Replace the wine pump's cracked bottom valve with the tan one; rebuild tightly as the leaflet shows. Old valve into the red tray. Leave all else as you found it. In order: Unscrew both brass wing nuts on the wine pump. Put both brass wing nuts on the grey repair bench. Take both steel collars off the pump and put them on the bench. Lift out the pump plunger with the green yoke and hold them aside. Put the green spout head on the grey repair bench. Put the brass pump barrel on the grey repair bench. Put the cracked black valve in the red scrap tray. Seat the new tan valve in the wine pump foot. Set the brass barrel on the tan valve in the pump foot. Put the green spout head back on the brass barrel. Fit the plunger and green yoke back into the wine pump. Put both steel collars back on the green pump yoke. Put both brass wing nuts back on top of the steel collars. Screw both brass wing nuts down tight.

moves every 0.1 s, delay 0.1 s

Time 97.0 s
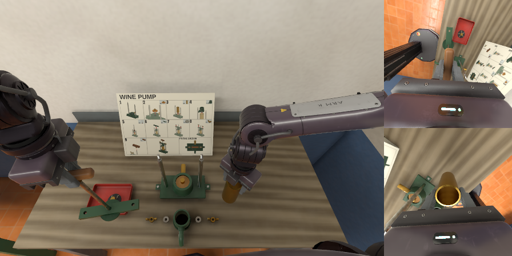C550 R532650311500600500571499429056e599550301 L437594291500600500483500599019e383510240 E490550

R453488493e456494525
R451495492
R451497493
R452497497
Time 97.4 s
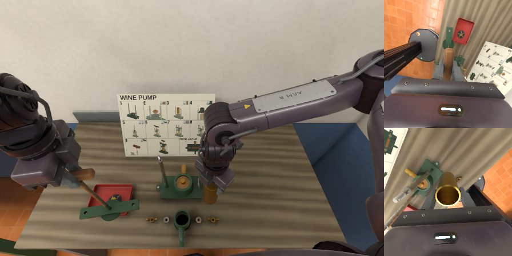C550 R512647308501600499571499429056e582548311 L437596291500600500483500599019e383510240 E490550

R454497505
R463498520
R473498534e474497503
R483501539e480499501
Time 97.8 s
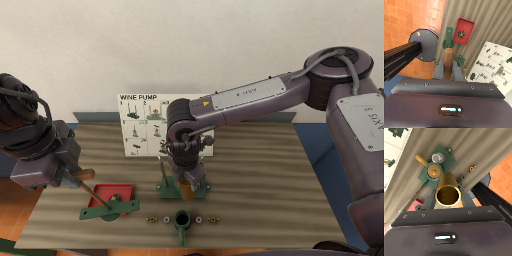C550 R495647312501600499571499429056e563550316 L437595291500600500483500599019e384510240 E490550

R491505535e486502501
R497508520e492504501
R500509506e495504501
R502506498
